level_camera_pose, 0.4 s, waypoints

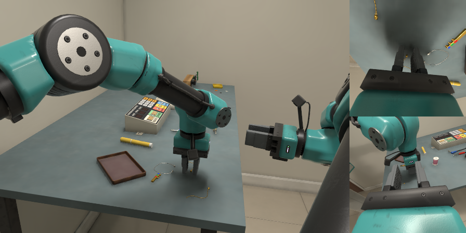R 205 279 648, -93 0 37, 37 0 93, 34. L 60 412 703, 1 100 0, -97 1 23, 19. Camera 437, 1 34 94, 100 -4 0
R551570412407500537537500593034 L515603426501600500403501523019

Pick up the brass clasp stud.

L515606426501600501402501522019
